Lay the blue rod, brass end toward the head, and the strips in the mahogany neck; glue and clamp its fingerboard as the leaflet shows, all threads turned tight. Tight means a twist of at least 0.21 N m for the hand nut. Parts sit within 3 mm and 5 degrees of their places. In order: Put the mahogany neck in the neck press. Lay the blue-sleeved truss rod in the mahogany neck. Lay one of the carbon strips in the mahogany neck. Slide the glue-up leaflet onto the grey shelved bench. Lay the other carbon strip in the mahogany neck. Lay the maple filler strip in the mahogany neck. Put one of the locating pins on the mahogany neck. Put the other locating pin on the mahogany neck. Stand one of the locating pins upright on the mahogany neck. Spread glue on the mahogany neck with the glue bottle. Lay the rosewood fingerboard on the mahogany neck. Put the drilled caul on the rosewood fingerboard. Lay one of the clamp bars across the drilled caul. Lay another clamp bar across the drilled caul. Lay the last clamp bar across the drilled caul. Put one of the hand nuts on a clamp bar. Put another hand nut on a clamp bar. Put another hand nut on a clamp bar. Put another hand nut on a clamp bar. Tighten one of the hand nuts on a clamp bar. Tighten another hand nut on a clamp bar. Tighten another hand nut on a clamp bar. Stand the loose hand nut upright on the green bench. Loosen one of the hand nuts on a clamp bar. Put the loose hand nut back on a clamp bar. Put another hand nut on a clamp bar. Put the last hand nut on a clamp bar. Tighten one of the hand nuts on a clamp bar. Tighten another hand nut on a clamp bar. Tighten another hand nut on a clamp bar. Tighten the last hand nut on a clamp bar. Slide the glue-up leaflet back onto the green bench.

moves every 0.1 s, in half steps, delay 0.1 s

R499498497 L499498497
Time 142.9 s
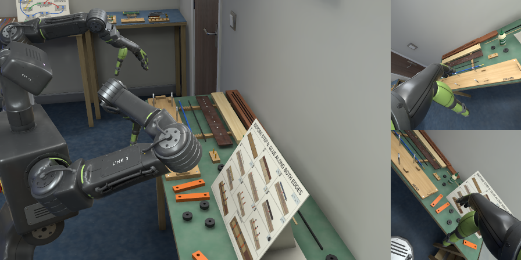C529 R464666524499600500585501553096t515488623i521606624m504606625r487607622l472604602e490625449 L440643618500600499415499448096t515512623i521394624m504394625r487393622l472396602e344610608

R499504497 L499504497
R499518497e500520500 L499516497e500518500
R499536497e500538500 L498534496e500536500
R498546496e500546500 L498544496e500546500
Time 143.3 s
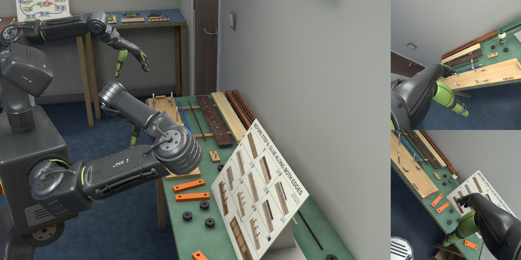C529 R464669524499600500585501553096t515488623i521606624m504606625r487607622l472604602e490626449 L440647618500600499415499448096t515512623i521394624m504394625r487393622l472396602e344612608

R499544497e500544500 L499544497e500544500
R499538497e500542500 L499538497e500542500
R499526497e498534499 L499526497e501534498
hold
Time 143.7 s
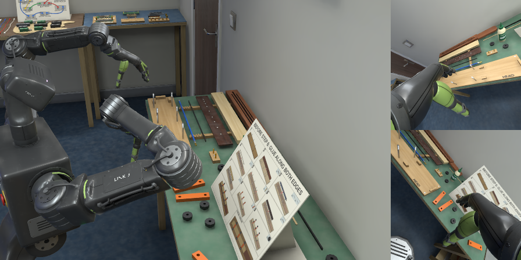C529 R464678524499600500585501553096t515488623i521606624m504606625r487607622l472604602e490636449 L440656618500600499415499448096t515512623i521394624m504394625r487393622l472396602e344621608

hold
hold
hold
hold
hold
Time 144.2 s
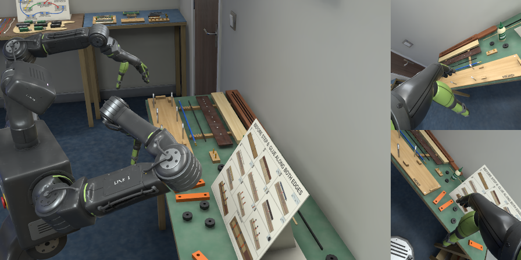C529 R464679524499600500585501553096t515488623i521606624m504606625r487607622l472604602e490638449 L440657618500600499415499448096t515512623i521394624m504394625r487393622l472396602e344623608

Li499500500m500510500r500504501
Li497500500m500534493r500524499l501512505
Li495500500m501555471r501557481l505543504
Li495500500m502548457r502559455l507562480
Lm502525462r502537451l505549456
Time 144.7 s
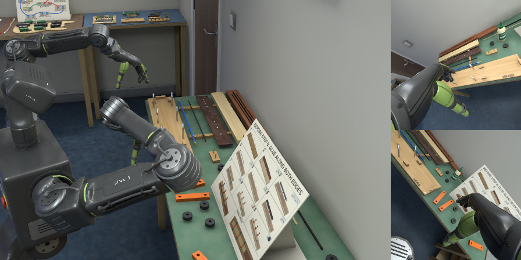C529 R464679524499600500585501553096t515488623i521606624m504606625r487607622l472604602e490638449 L440657618500600499415499448084t515512623i518395624m504431616r487424619l474413608e344623608

Ll502520459
Lm500502493l500501478
Lm500501495r501500498l501500495
Lr501500498l501500498
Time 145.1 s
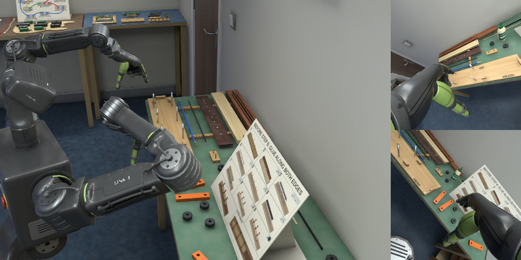C529 R464679524499600500585501553096t515488623i521606624m504606625r487607622l472604602e490638449 L440657618500600499415499448072t515512623i515395624m506456578r489461571l478461564e344623608

Ri499500500m500496500 Ll501500498
Ri497500500m500476497r500484501l500495502 Lr500500498
Ri496500500m501450480r500456492l502471507 Lr500500498l500500498
Ri495500500m502446456r502438465l506442491
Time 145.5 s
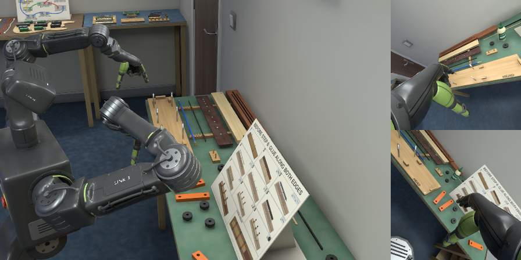C529 R464679524499600500585501553096t515488623i520606624m504598625r487603622l472603603e490638449 L440657618500600499415499448072t515512623i515395624m506457574r490461569l479461561e344623608

Rm502467457r503454448l507442463
Rm501488475l505469455 Lr500499499
Rr501497481l501494468
Rm500499495
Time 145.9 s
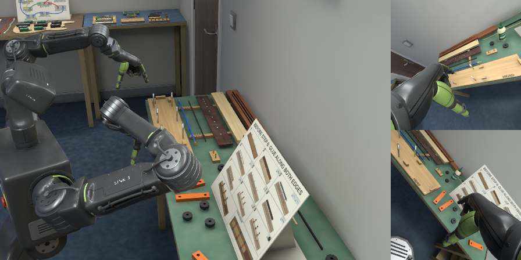C529 R464679524499600500585501553072t515488623i515605624m506545579r490540574l479538573e490638449 L440657618500600499415499448072t515512623i515395624m506457574r490461567l479461560e344623608

Rr500500496l500500495
hold
B501504499
B504509497
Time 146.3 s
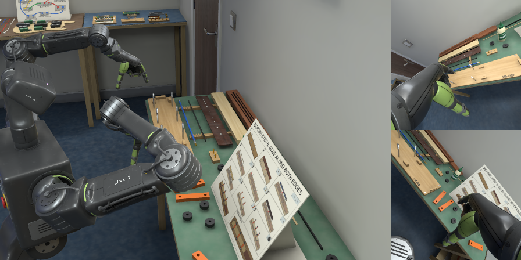C529 R464679524499600500585501553072t515488623i515605624m506544575r490540567l479539560e490638449 L440657618500600499415499448072t515512623i515395624m506457574r490460566l479461560e344623608

B506516494
B509522492
B511528490
B513534488
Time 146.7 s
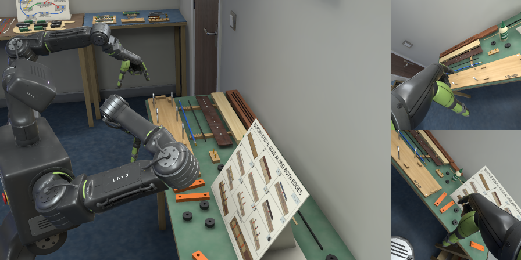C529 R464679528499600500586501551072t515488623i515605624m506544574r490540567l478539559e488638453 L441656622500600499414500449072t515512623i515395624m506457574r490460566l479461560e345623615

B515539486
B518544484
B520548482
B521552481
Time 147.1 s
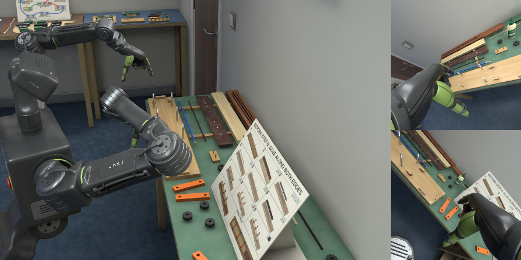C529 R462679542499600500588500548072t515488623i515605624m506544574r490540567l478539559e483638466 L443656638500600499412500453072t515512623i515395624m506457574r490460566l479461560e347623634

B522556480
B523559479
B525561478
B526563477
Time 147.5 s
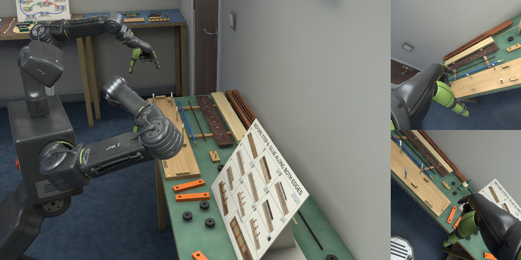C529 R461679563499600500591501542072t515488623i515605624m506544574r490540567l478539559e477638486 L448657659500600499409499458072t515512623i515395624m506457574r490460566l479461560e351623661

B526565476
B526565476
B526565477
B526564477
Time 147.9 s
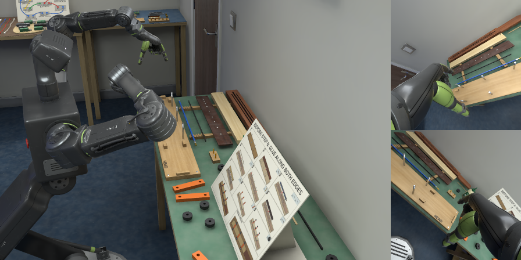C529 R461679587499600500593501536072t515488623i515605624m506544574r490540567l478539559e472638508 L455657684500600499406499465072t515512623i515395624m506457574r490460566l479461560e358623692

B525563477
B525561478
B524558479
B523555480
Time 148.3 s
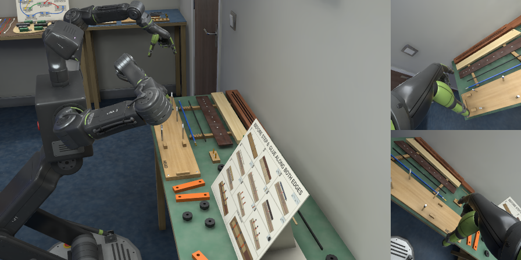C529 R462679610499600500596501529072t515488623i515605624m506544574r490540567l478539559e468638531 L463657708500600499404499471072t515512623i515395624m506457574r490460566l479461560e368623722

B521552481
B519548482
B517543484
B515538486
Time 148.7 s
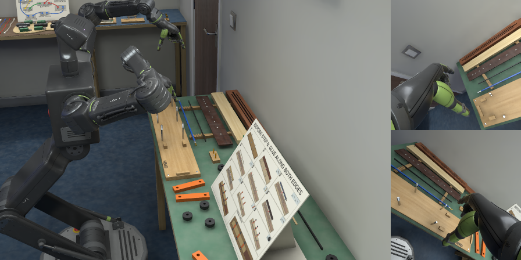C529 R466679630499600500597501524072t515488623i515605624m506544574r490540567l478539559e466638550 L472657727499600499403499477072t515512623i515395624m506457574r490460566l479461560e377623747

B513533488
B510528490
B508522493
B506515495
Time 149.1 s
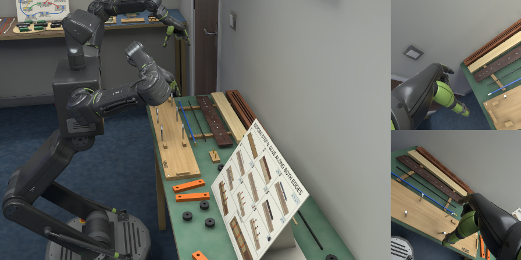C529 R468679642499600500598501520072t515488623i515605624m506544574r490540567l478539559e466638562 L478657739499600499402499480072t515512623i515395624m506457574r490460566l479461560e384623762

B504509497
hold
hold
hold
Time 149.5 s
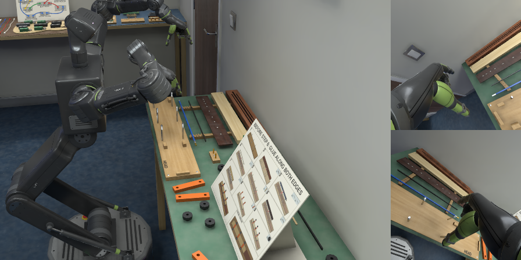C529 R469679646499600500598501519072t515488623i515605624m506544574r490540567l478539559e466638566 L479657743499600499402499481072t515512623i515395624m506457574r490460566l479461560e386623767

hold
hold
hold
hold
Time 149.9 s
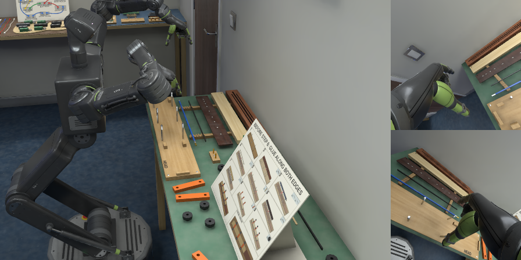C529 R468679645499600500598501519072t515488623i515605624m506544574r490540567l478539559e466638566 L479657742500600499402499481072t515512623i515395624m506457574r490460566l479461560e386623767

hold
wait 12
L496498502500498500500
L494498510498496499500
L490496520497494498500
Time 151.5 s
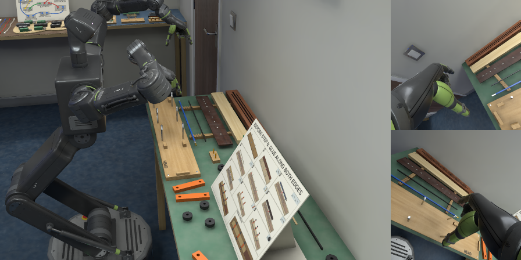C529 R469679646499600500598501519072t515488623i515605624m506544574r490540567l478539559e466638566 L479657743499600499402499481072t515512623i515395624m506457574r490460566l479461560e386623767

L486496529494492498500e481508507
L484498537494488498500e474508507
L479498544492486497500e469514511
L475502551489484498500e465520514
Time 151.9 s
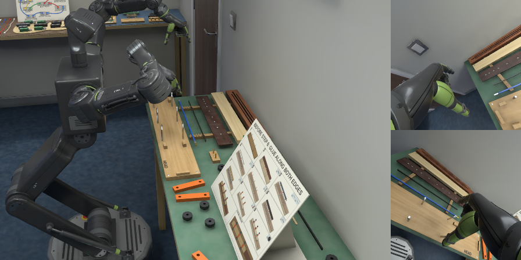C529 R469679646499600500598501519072t515488623i515605624m506544574r490540567l478539559e466638566 L477657749501600495403500475072t515512623i515395624m506457574r490460566l479461560e382625769

L472506556487482499500e464526515
L468512558485482498500e460532518
L467516560482482495500e459536519
L467524560479482496500e459542519
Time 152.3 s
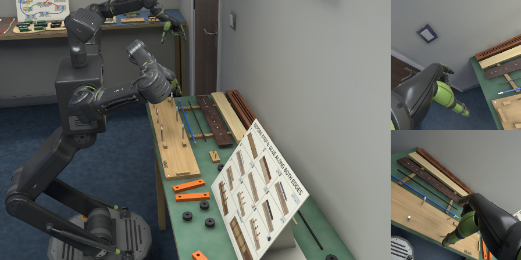C529 R469679646499600500598501519072t515488623i515605624m506544574r490540567l478539559e466638566 L471658761504599486407498463072t515512623i515395624m506457574r490460566l479461560e374631772

L468532555478482498500e465550518
L470540547477482499500e469556519
L474548541474484500500e477560518
L484554533472486499500e482562517
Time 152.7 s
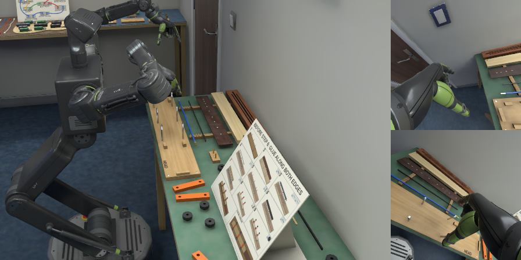C529 R468679646499600500598501519072t515488623i515605624m506544574r490540567l478539559e466638566 L465665772510595469413493451072t515512623i515395624m506457574r490460566l479461560e366642776

L493560522472490499500e488568516
L502564508475492498500e502570515
L513568494477494499500e512576515
L524566480478498501500e525570513
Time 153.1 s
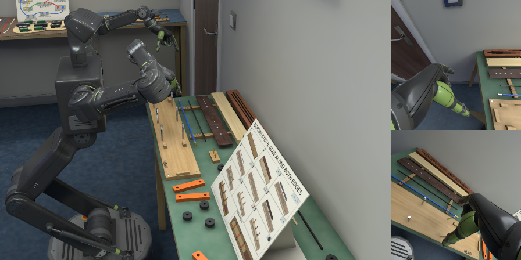C529 R468679646499600500598501519072t515488623i515605624m506544574r490540567l478539559e466638566 L463678777514586451417483446072t515512623i515395624m506457574r490460566l479461560e364657780

L536562466482500503500e535568508
Re500498504 L546558453485504502500e546562506
L555550440488506500500e554552504
L561540425493510500500e564542500
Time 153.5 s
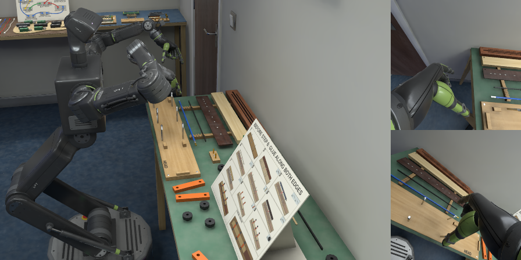C529 R468679646499600500598501519072t515488623i515605624m506544574r490540567l478539559e466638566 L471692771513578439417475450072t515512623i515395624m506457574r490460566l479461560e371672782

L563534415496512502500e573532497
L563522407499514502500e578524493
L562514402503516499500e580510489
L557506399508518498500e580496486
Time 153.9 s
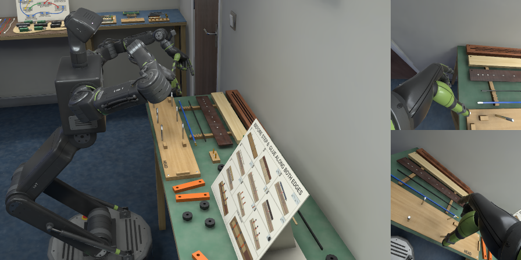C529 R469679646499600500598501519072t515488623i515605624m506544574r490540567l478539559e466638566 L484700753507576435414472458072t515512623i515395624m506457574r490460566l479461560e387679782

L551498400513518499500e579482484
L546492401515518498500e577476480
L541486405519516496500e574466476
L536486414522516495500e572458472
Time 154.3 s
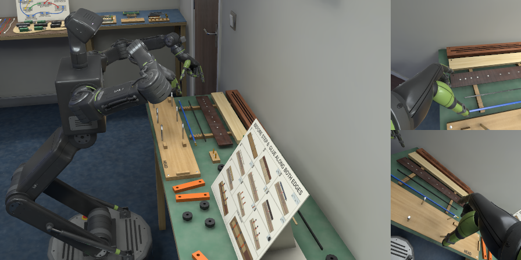C529 R469679646499600500598501519072t515488623i515605624m506544574r490540567l478539559e466638566 L496700732499581441408475469072t515512623i515395624m506457574r490460566l479461560e404677778

Re500500500 L530484422525514494500e563452471
L525482431528512494500e558450468
L520480439528510494500e549442467
L518480450526510493500e539438468
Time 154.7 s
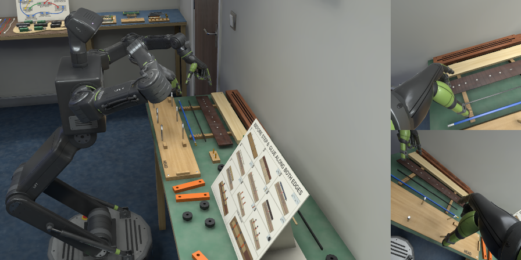C529 R469679646499600500598501519072t515488623i515605624m506544574r490540567l478539559e466638566 L503698716496590457405484475072t515512623i515395624m506457574r490460566l479461560e418667772

L516480460527508491500e531444470
L513480468527506491500e526446469
L510482476527504491500e522448469
L511482483524504492500e516450470
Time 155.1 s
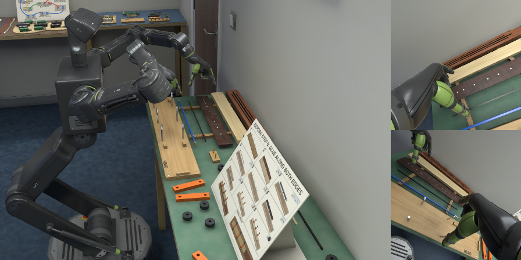C529 R469679645499600500598501519072t515488623i515605624m506544574r490540567l478539559e466638566 L507695708499597476403494478072t515512623i515395624m506457574r490460566l479461560e426654765

L509482486521502492500e513456472
L507482493519502493500e508460477
L505484496516502493500e506466480
L504484498513500494500e503474483
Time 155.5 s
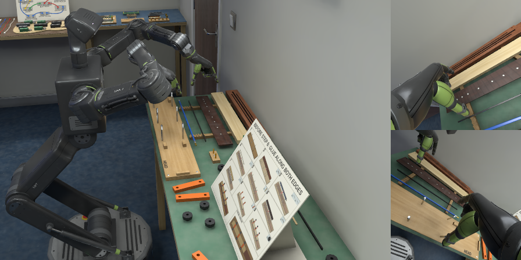C529 R469679645499600500598501519072t515488623i515605624m506544574r490540567l478539559e466638566 L510692706504600493402503480072t515512623i515395624m506457574r490460566l479461560e428644759

L502488497510500495500e504482486
L501492498507500497500e501486491
hold
hold
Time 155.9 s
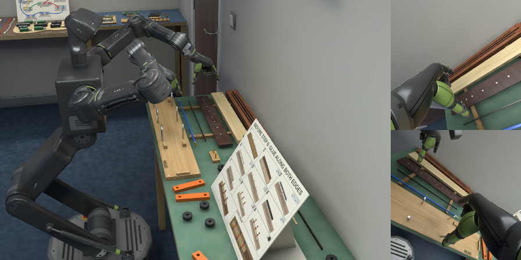C529 R469679645499600500598501519072t515488623i515605624m506544574r490540567l478539559e466638566 L511690706508600501402508481072t515512623i515395624m506457574r490460566l479461560e429639756

hold
hold
L497496501
L496494500
hold
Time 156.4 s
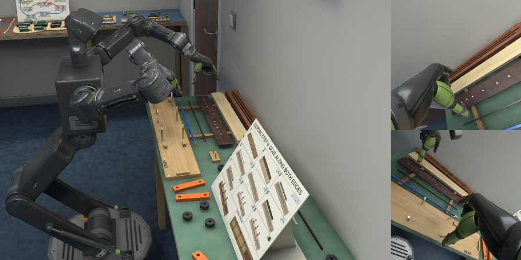C529 R469679645499600500598501519072t515488623i515605624m506544574r490540567l478539559e466638566 L511689706508600501402507481072t515512623i515395624m506457574r490460566l479461560e429639756

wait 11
R500498500t500501501i500498501 L498498499t500499501i500502501
R508500498t500512502i500483502 L501500498t500488502i500517502
R521504497t500512501 L506500499t500488501
R545510496501500498500t500513501i500488500 L512502500t500487501i500512500
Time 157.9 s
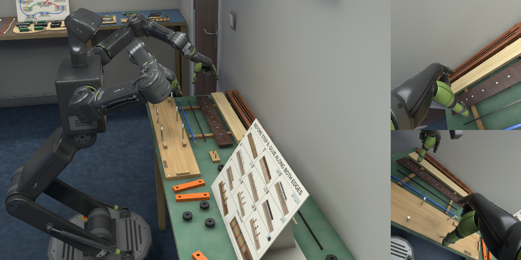C529 R469679645499600500598501519067t515490624i515600625m506544574r490540567l478539559e466638566 L511689706508600501402508481067t515510624i515400625m506457574r490460566l479461560e429639756

R567516495i500498499 L518504502i500502499
R590522493499500497500i500499500 L525506502i500501500
R607524492500500496500t500502498 L531508500t500498498
R617526491502500494500t500501500i500492500m500500499r500501499 L532510501t500499500i500508500m500500499r500500499l500500499
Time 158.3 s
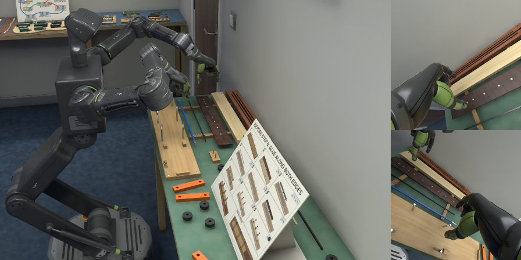C529 R484683645500600500598500519047t515504625i515588625m506544574r490540567l478539559e467644563 L515690706507600501402507481047t515496625i515412625m506457574r490460566l479461560e431640755

R620528490502500494500t500502500i500500499m501500500 L534508502501500498500t500498500i500500499m500499500
R620528490t500506500i500495500m500500499 L532508501t500494500i500505500m500500499
R619526492502498494500t500501499i500504500m500500501 L531508503t500499499i500496500m500500501
R619526492 L533510504
